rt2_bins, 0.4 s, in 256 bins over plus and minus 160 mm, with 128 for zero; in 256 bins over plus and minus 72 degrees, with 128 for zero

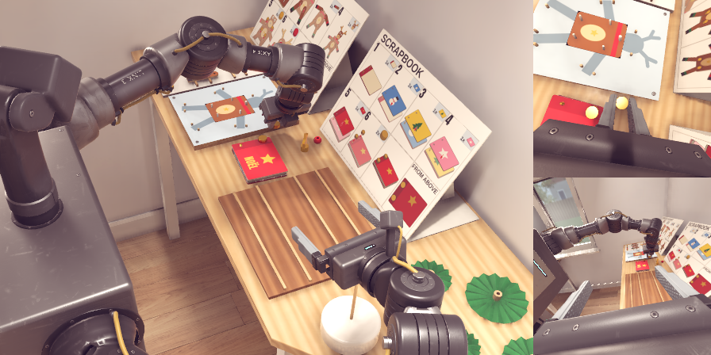R 461 -103 320, -3 98 -19, 100 4 3, 110. L 646 476 47, 2 51 -86, 100 -4 0, 20. Camera 59 -712 1078, 31 66 -68, 91 -42 1

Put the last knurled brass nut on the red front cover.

0 128 128 128 128 128 128 0 79 108 135 128 128 136 215
